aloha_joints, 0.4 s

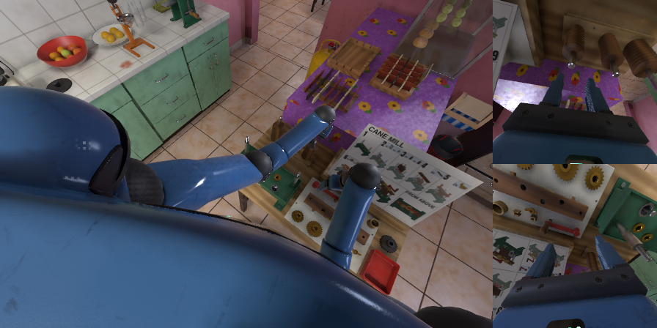R joints -4 0 123 0 -112 -11, 446 -189 1013, 19 1 -98, -26 96 -4, 76. L joints -26 41 54 -5 -72 13, 692 -65 996, 39 -10 -92, 24 97 -1, 42. Torso joints 791. Base. Camera 87 26 1697, 41 19 -89, 41 -91 0
[-0.457, 0.717, 0.950, -0.086, -1.263, 0.229, 0.45, -0.074, 0.000, 2.140, -0.001, -1.949, -0.195, 0.81, 0.791, 0.000, 0.000, 0.000]

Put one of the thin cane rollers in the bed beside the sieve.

[-0.476, 0.728, 0.845, -0.106, -1.129, 0.244, 0.45, -0.074, -0.002, 2.142, -0.002, -1.949, -0.194, 0.81, 0.791, 0.000, 0.000, 0.000]
